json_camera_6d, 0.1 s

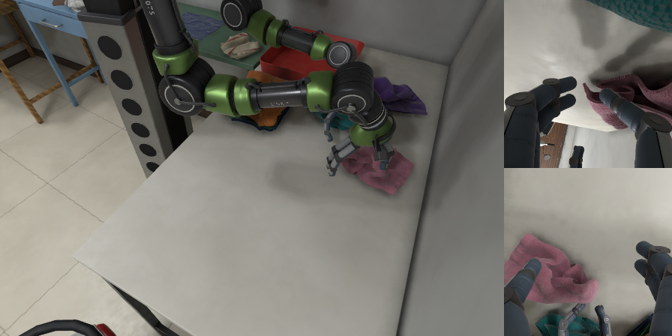R 257 -4 727, 0 65 76, -100 5 -5, 112, tips 0 -66 146, 12 64 147, -12 64 146. L 256 -88 889, -28 92 27, 93 33 -15, 27, tips 0 23 145, 12 -22 147, -12 -22 146. Base. Camera 659, 0 -65 -76
{"right": {"position": [0.257, -0.004, 0.727], "rotation": [0.070, 0.754, -0.653, -0.998, 0.053, -0.046], "gripper": 0.112, "thumb": [0.000, -0.066, 0.146], "index": [0.012, 0.064, 0.147], "middle": [-0.012, 0.064, 0.146]}, "left": {"position": [0.256, -0.088, 0.889], "rotation": [0.231, -0.211, 0.950, 0.933, 0.326, -0.155], "gripper": 0.027, "thumb": [0.000, 0.023, 0.145], "index": [0.012, -0.022, 0.147], "middle": [-0.012, -0.022, 0.146]}, "base": [0.000, 0.000, 0.000]}

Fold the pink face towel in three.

{"right": {"position": [0.257, -0.004, 0.727], "rotation": [0.070, 0.754, -0.653, -0.998, 0.053, -0.046], "gripper": 0.112, "thumb": [0.000, -0.066, 0.146], "index": [0.012, 0.064, 0.147], "middle": [-0.012, 0.064, 0.147]}, "left": {"position": [0.250, -0.072, 0.888], "rotation": [0.222, -0.216, 0.951, 0.935, 0.322, -0.145], "gripper": 0.028, "thumb": [0.000, 0.023, 0.145], "index": [0.012, -0.022, 0.147], "middle": [-0.012, -0.022, 0.147]}, "base": [0.000, 0.000, 0.000]}
